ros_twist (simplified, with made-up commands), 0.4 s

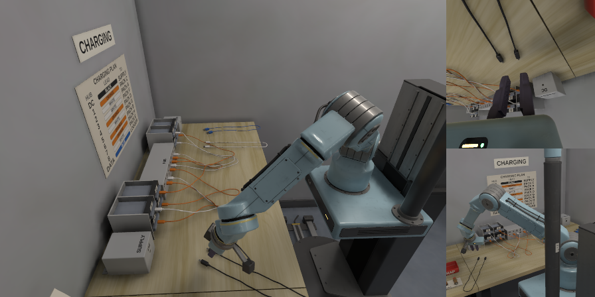R 584 319 98, 33 -19 -92, 50 87 0, 18. Base. Camera 557 744 707, -1 -84 -54, -100 3 -2

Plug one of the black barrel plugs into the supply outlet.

twist: {linear: {x: 0.035, y: -0.020, z: -0.113}, angular: {x: 0.00, y: 0.00, z: 0.00}}
gripper: {position: 0.018}
cmd_vel: {linear: {x: 0.000, y: 0.000}, angular: {z: 0.000}}
